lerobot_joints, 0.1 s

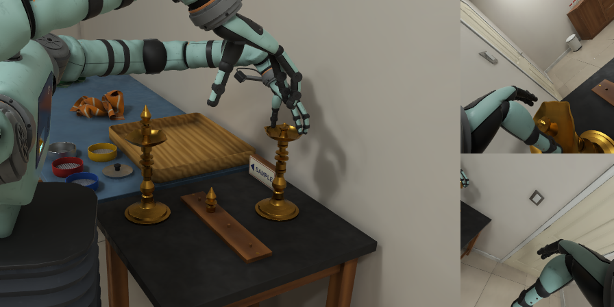R joints 18 127 21 107 140 -86 58, 417 -335 489, 0 0 -100, 100 0 0, 81, tips 13 -10 103, 18 89 104, 3 90 105. L joints 74 55 -49 67 126 -73 -20, 638 204 240, 7 -13 -99, -49 86 -15, 81, tips 14 8 104, 18 -88 104, 3 -89 106. Torso joints 235. Base. Camera 263 -981 701, 18 90 -40, 98 -18 5
{"right_j1.pos": 17.6, "right_j2.pos": 126.6, "right_j3.pos": 21.0, "right_j4.pos": 107.2, "right_j5.pos": 140.5, "right_j6.pos": -85.8, "right_j7.pos": 57.9, "right_grip.pos": 100, "right_thumb_x.pos": 12.6, "right_thumb_y.pos": -10.4, "right_thumb_z.pos": 103.3, "right_index_x.pos": 17.8, "right_index_y.pos": 89.0, "right_index_z.pos": 104.3, "right_middle_x.pos": 3.4, "right_middle_y.pos": 89.6, "right_middle_z.pos": 105.3, "left_j1.pos": 73.6, "left_j2.pos": 54.5, "left_j3.pos": -48.7, "left_j4.pos": 67.1, "left_j5.pos": 126.3, "left_j6.pos": -72.9, "left_j7.pos": -20.4, "left_grip.pos": 100, "left_thumb_x.pos": 13.5, "left_thumb_y.pos": 7.7, "left_thumb_z.pos": 104.0, "left_index_x.pos": 18.1, "left_index_y.pos": -87.9, "left_index_z.pos": 104.4, "left_middle_x.pos": 2.9, "left_middle_y.pos": -88.7, "left_middle_z.pos": 105.6, "t1.pos": 235.3, "forward.pos": 0.0, "left.pos": 0.0, "turn_left.pos": 0.0}

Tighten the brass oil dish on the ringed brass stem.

{"right_j1.pos": 17.3, "right_j2.pos": 126.7, "right_j3.pos": 21.1, "right_j4.pos": 107.1, "right_j5.pos": 140.5, "right_j6.pos": -85.6, "right_j7.pos": 57.7, "right_grip.pos": 100, "right_thumb_x.pos": 12.6, "right_thumb_y.pos": -10.3, "right_thumb_z.pos": 103.3, "right_index_x.pos": 17.8, "right_index_y.pos": 89.0, "right_index_z.pos": 104.3, "right_middle_x.pos": 3.4, "right_middle_y.pos": 89.6, "right_middle_z.pos": 105.3, "left_j1.pos": 72.6, "left_j2.pos": 53.6, "left_j3.pos": -47.1, "left_j4.pos": 65.7, "left_j5.pos": 128.0, "left_j6.pos": -73.3, "left_j7.pos": -24.2, "left_grip.pos": 100, "left_thumb_x.pos": 12.5, "left_thumb_y.pos": 12.7, "left_thumb_z.pos": 103.1, "left_index_x.pos": 18.1, "left_index_y.pos": -89.2, "left_index_z.pos": 103.8, "left_middle_x.pos": 3.0, "left_middle_y.pos": -89.4, "left_middle_z.pos": 105.5, "t1.pos": 235.2, "forward.pos": 0.0, "left.pos": 0.0, "turn_left.pos": 0.0}
